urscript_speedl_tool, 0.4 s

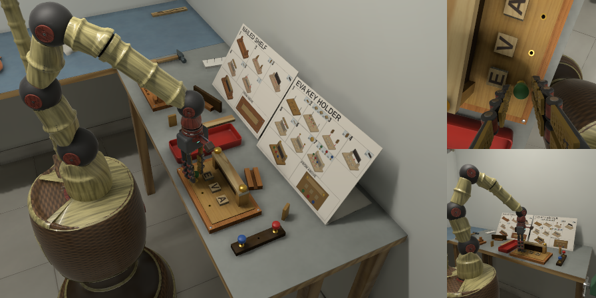R -97 1004 981, 0 100 0, -71 0 -70, 33. Base. Camera 1073, 0 68 74, 100 0 0

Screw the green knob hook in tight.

speedl(in_tool([0.000, -0.001, -0.001, 0.01, -0.01, -0.87]), a=5)
rq_move(255)
set_base([0.000, 0.000, 0.000])
